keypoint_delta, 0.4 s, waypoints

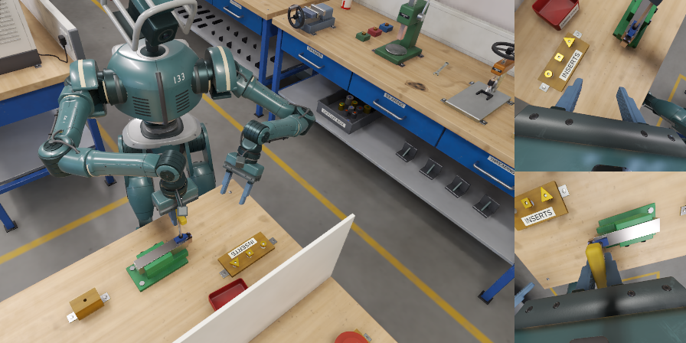R -163 872 649, 0 100 0, -82 0 -58, 16. L -16 896 762, -29 85 -44, -84 -1 54, 60. Base. Camera 1042, 5 72 70, 100 -7 0

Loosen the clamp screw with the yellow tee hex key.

R500492500489500485511500514 L500500500 B500500500
